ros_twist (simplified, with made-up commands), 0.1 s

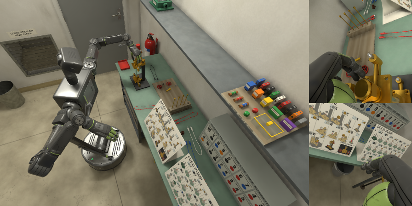R 304 -314 1205, -1 0 -100, 100 0 -1, 96, tips 15 -12 123, 21 106 124, 4 106 125, -13 107 122, -28 104 102. L 361 506 1116, 3 0 -100, -82 57 -2, 46, tips 15 -16 124, 23 -77 125, 7 -77 125, -10 -41 62, -21 -39 58. Base. Camera 585 -732 2114, -1 60 -80, 100 7 4

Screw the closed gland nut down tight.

right_twist: {linear: {x: 0.000, y: 0.000, z: 0.000}, angular: {x: 0.00, y: 0.00, z: 0.00}}
right_gripper: {position: 0.096}
right_thumb: {thumb_x: 0.000, thumb_y: 0.000, thumb_z: 0.000}
right_index: {index_x: 0.000, index_y: 0.000, index_z: 0.000}
right_middle: {middle_x: 0.000, middle_y: 0.000, middle_z: 0.000}
right_ring: {ring_x: 0.000, ring_y: 0.000, ring_z: 0.000}
right_little: {little_x: 0.000, little_y: 0.000, little_z: 0.000}
left_twist: {linear: {x: 0.002, y: -0.005, z: 0.082}, angular: {x: 0.00, y: 0.00, z: 0.00}}
left_gripper: {position: 0.047}
left_thumb: {thumb_x: 0.000, thumb_y: 0.000, thumb_z: 0.000}
left_index: {index_x: 0.000, index_y: 0.000, index_z: 0.000}
left_middle: {middle_x: 0.000, middle_y: 0.000, middle_z: 0.000}
left_ring: {ring_x: 0.000, ring_y: 0.000, ring_z: 0.000}
left_little: {little_x: 0.000, little_y: 0.000, little_z: 0.000}
cmd_vel: {linear: {x: 0.000, y: 0.000}, angular: {z: 0.00}}
